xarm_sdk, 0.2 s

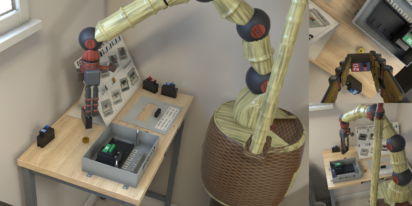R 585 331 160, 1 0 -100, -73 68 -1, 42. Camera -97 1357 975, 32 -78 -53, -90 -43 10
arm.set_servo_cartesian([585.2, 330.8, 160.2, -179.6, 0.4, -132.9])
arm.set_gripper_position(274)

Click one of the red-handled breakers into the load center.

arm.set_servo_cartesian([517.3, 344.5, 162.5, -180.1, 0.1, -107.9])
arm.set_gripper_position(217)
